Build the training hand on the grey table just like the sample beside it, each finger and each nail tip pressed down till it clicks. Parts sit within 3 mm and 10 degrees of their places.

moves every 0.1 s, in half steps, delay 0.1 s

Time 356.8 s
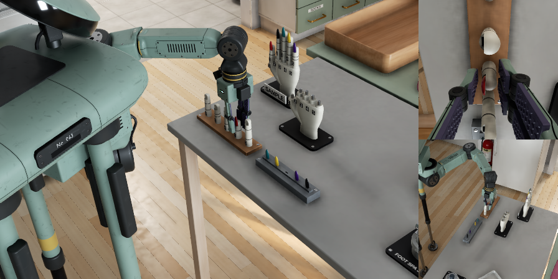C536 R500743602500600500582500557026e410688615

R500500500500500500483
hold
hold
hold
hold
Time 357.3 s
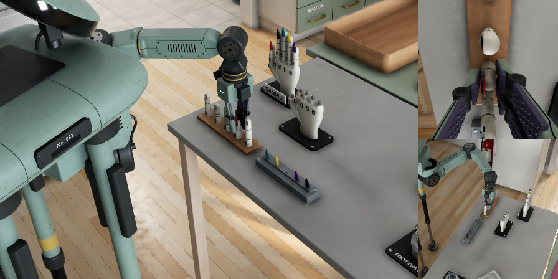C536 R500743602500600500582500557019e411688616

hold
hold
hold
hold
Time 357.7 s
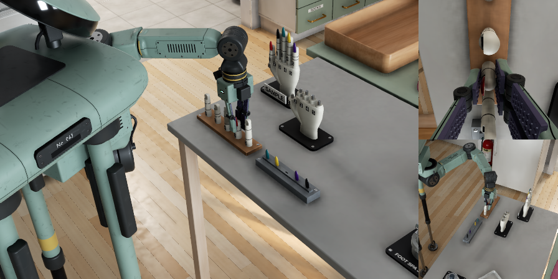C536 R500743602500600500582500557018e411688616

hold
R500476500
R504452503
R520430507
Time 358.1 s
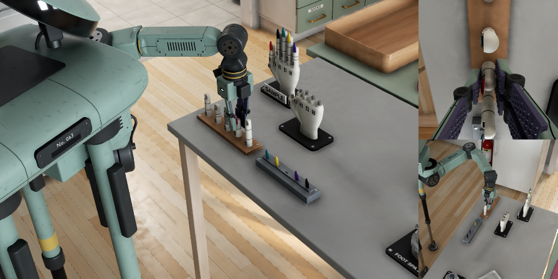C536 R500740602500600500582500557018e411688615

R539422513
R557416521e560464497
R570418523e575468495
R578424526
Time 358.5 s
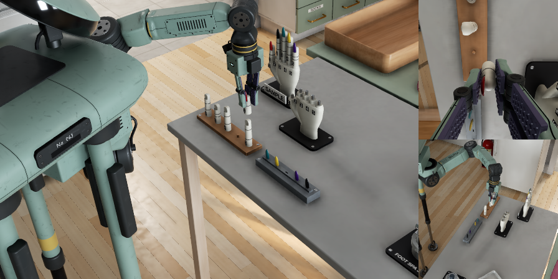C536 R509723606500600499582501557018e419680614

R582428528
R585436531
R588446532
R582472528
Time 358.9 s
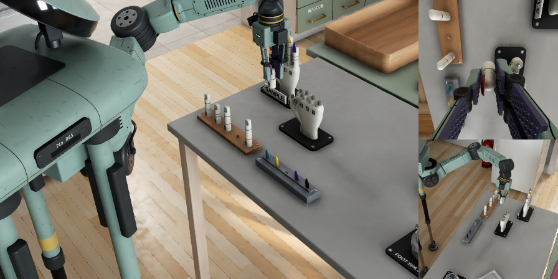C536 R527708612499600499582501557018e438673611

R571496525
R542520518
R515532507
R501524502
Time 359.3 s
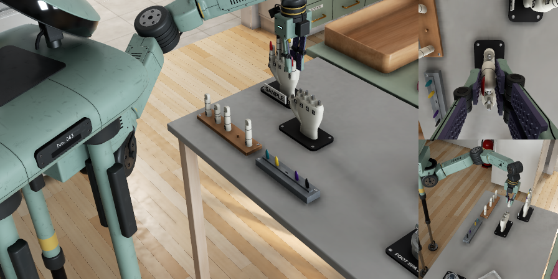C536 R539708616499600500582501557018e453672607

hold
hold
R498518501
R498534501
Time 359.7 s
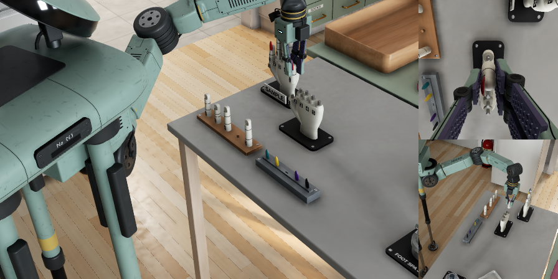C536 R539710616500600500582500557018e452673608

R498538501
R500532500
R500522500
R500512500
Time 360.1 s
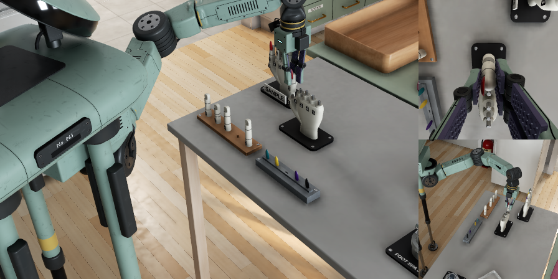C536 R539718616500600500582500557018e451676610

R500506500
hold
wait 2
R500502500
R500504500
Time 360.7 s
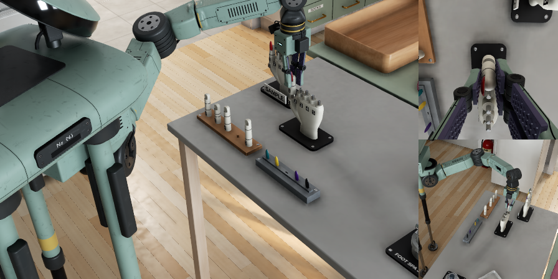C536 R539719616500600500582500557018e451677610

R500508500
R500510500
R500512500
R500512500
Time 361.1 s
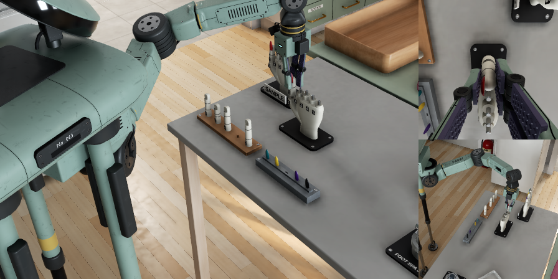C536 R539720616500600500582500557018e450678610

R500512500
R500512500
R500512500
R500514500
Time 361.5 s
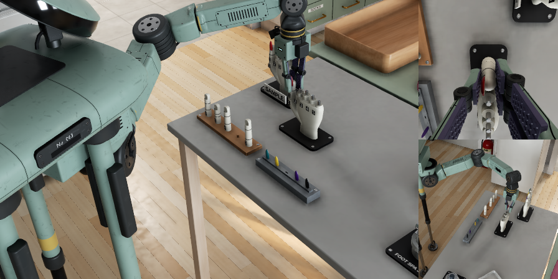C536 R539722616500600500582500557018e450679611

R500520500
R500524500
R500528500
R500532500
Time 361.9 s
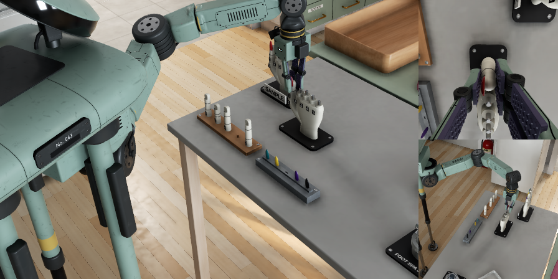C536 R539723616500600500582500557018e450679611

R501502502
hold
hold
hold
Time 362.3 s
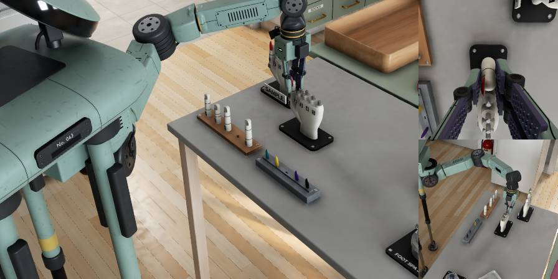C536 R539723616500600500582500557018e450679611

R500502500500500500500
hold
R500504500500500500510
R500504500500500500508
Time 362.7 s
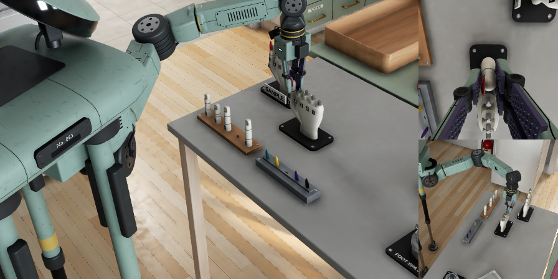C536 R539723616500600500582500557018e450679611

R500506500
hold
hold
hold
hold
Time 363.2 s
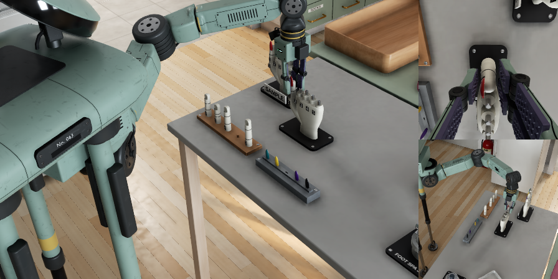C536 R539724616500600500582500557026e450679611

hold
hold
R500478500
R500456500
R502438499
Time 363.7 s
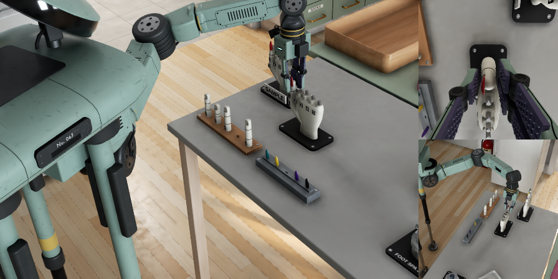C536 R539721616500600500582500557026e450678611

R501434493502500499500
R500444466505500488500
R499460435510500476500
R498484412512500468500
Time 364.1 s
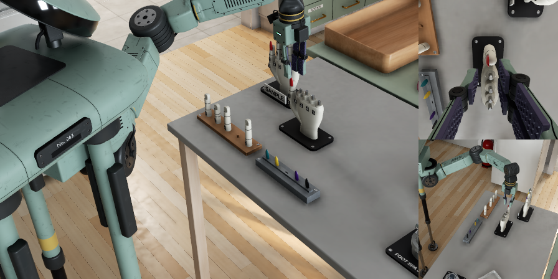C536 R539708611506600503582494557026e449672608

R497506399513500466489e437500514
R497522394513500466500e446508514
R497528394513500466500
R496534393508502477500e495518507
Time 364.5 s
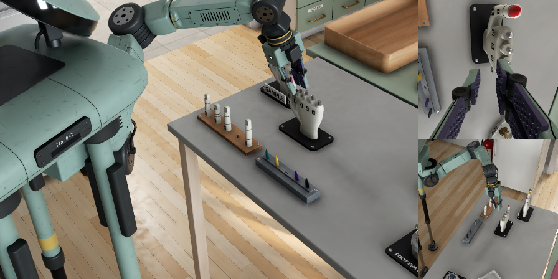C536 R538710590531594514577467555017e437670611

R494536396500502496500e535528506
R494542396492500514500e568518495
R493546395487500530500
R494550401485500535500
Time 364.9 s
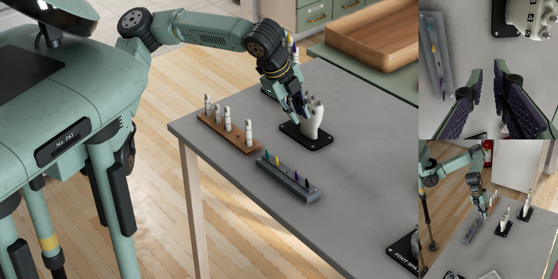C536 R537718568531594513577468555015e442674611

R492556406483500536500
R492560422484500534500
R492560440487500530500
R496550468493500517500e534512488
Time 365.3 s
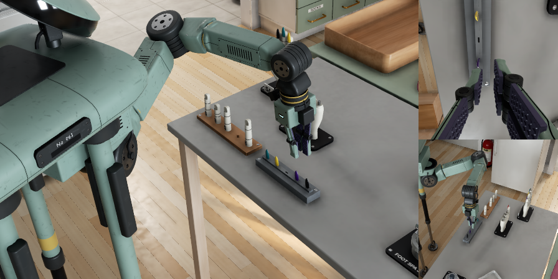C536 R535730549505600502582494557015e460675605

R499538489497500506500e511504496
R500520500
hold
hold
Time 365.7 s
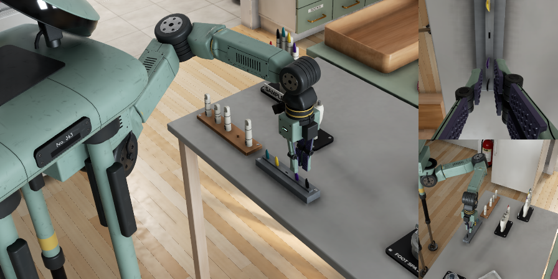C536 R535737547500600500582500557015e465677604

hold
R500512500
R502526499
R502530499
R500522500
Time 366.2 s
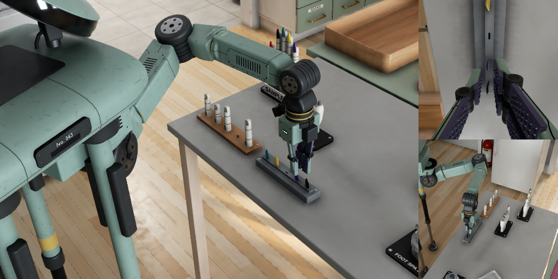C536 R535740547500600500582500557015e465678604

R500512500
R500504500
hold
R500500500500500500485
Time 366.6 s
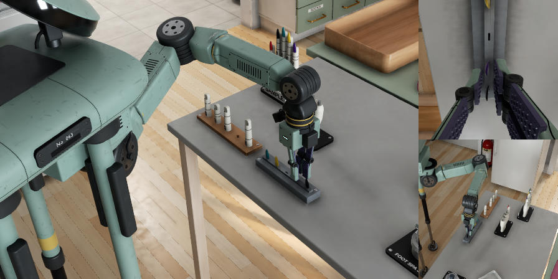C536 R535743547500600500582500557015e466679605

hold
hold
hold
hold
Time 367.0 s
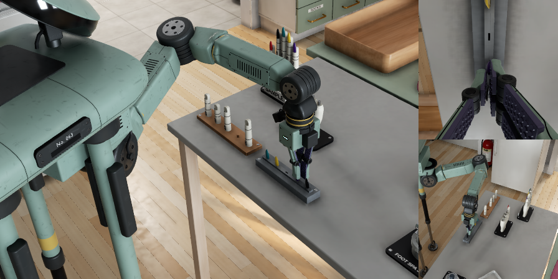C536 R535743547500600500582500557003e466679605

hold
hold
hold
hold
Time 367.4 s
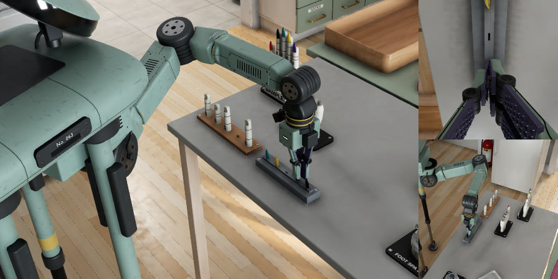C536 R535743547500600500582500557002e466679605

hold
R500478500
R497454504
R484436525
R468434549
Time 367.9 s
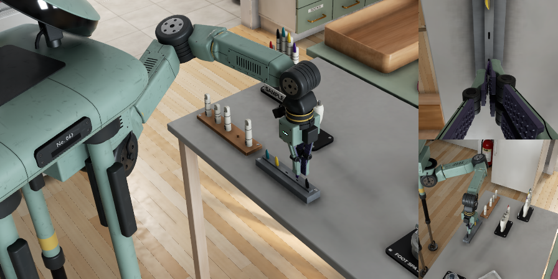C536 R535739547500600500582500557002e465677604

R452442572e425486525
R443454584e415498528
R439466588e410502527
R438472591499500503500e412508523
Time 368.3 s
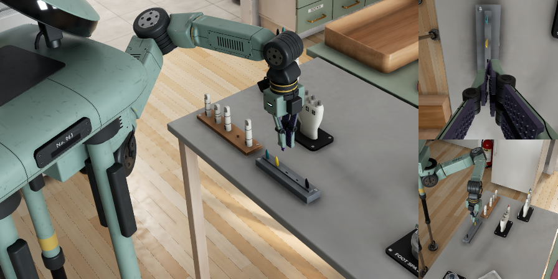C536 R526726560501600500582500557002e450673609

R441476592
R439482593
R437486594
R435488595499500503500
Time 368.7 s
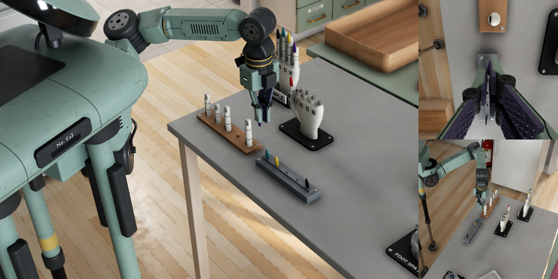C536 R513720580500600499582501557002e430675613

R436492596e420502496
R437496594e423490488
R437502594
R440510590501500502500
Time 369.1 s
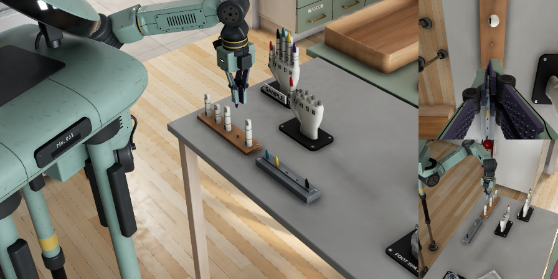C536 R499718600499600498582502557002e412676612

R445526583
R456536565
R474538539
R491534516
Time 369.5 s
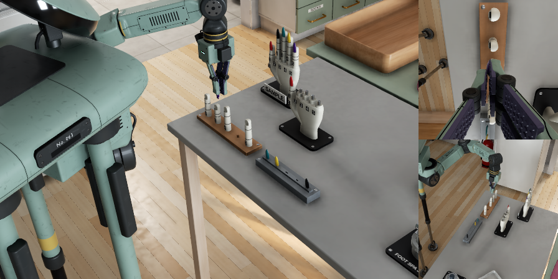C536 R487723617498600498582502557002e400681611

R499522503
hold
hold
hold
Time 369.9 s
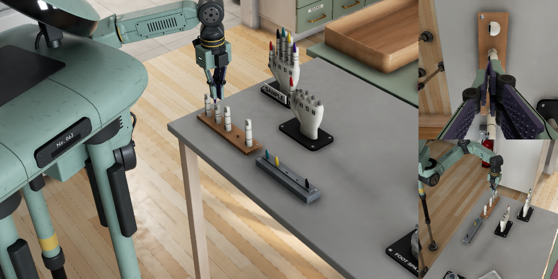C536 R486728619498600498582502557002e399683611

R502502499
R502506499
R500510500
R500510500
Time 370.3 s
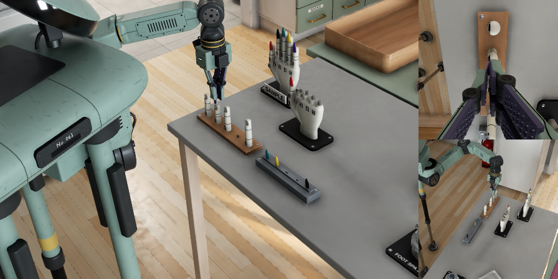C536 R486728619498600499582502557002e399683611

R500512500
R500512500
R500512500
R500512500
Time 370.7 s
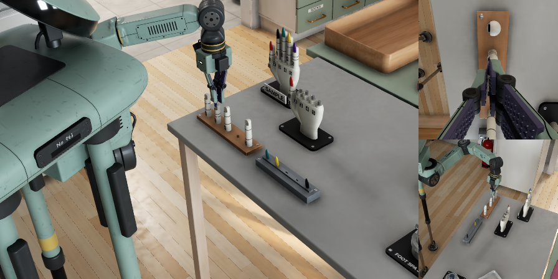C536 R486731619498600499582502557002e398684612

R500512500
R500512500
R500510500
R500510500
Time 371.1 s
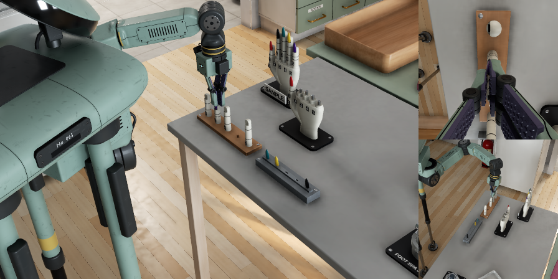C536 R486733619498600498582502557002e398686612

R500512500
R500512500
R500518500
R500520500
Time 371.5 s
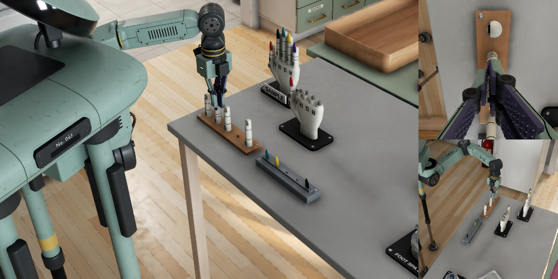C536 R486734619498600499582502557002e398686612

R501502502
hold
hold
hold
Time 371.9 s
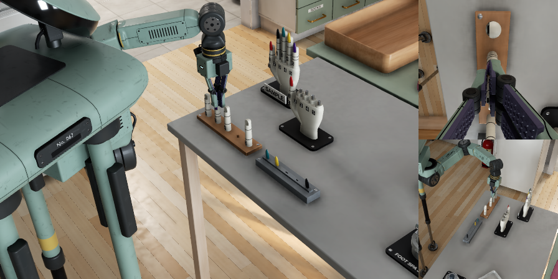C536 R486734620498600498582502557002e398686612

hold
hold
R500498500500500500525
R500496500
R500494500
